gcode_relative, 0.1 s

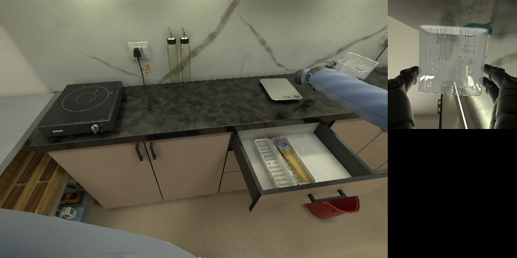R 1237 -151 943, 74 -67 -4, 67 74 -1, 129, tips 0 -80 177, 15 71 178, -15 73 179. Base. Camera 126 42 1362, 58 39 -71, 55 -83 -1

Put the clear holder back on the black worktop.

G91 G1 X1.9 Y1.6 Z-7.7 A0.2 B0.3 C-1.1 S114.2
